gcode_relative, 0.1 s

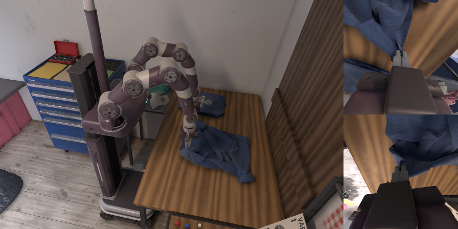R 429 -65 941, 1 1 -100, 98 18 1, 5. L 417 251 881, 0 0 -100, -99 -17 0, 5. Base. Camera 476 -926 1865, -13 76 -64, 98 19 3

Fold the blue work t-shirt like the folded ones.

T1 G91 G1 X-0.3 Y-2.2 Z-0.7 A0.0 B0.0 C-0.5 S0.0
T2 G91 G1 X0.2 Y0.9 Z0.0 A0.0 B0.0 C0.0 S6.7
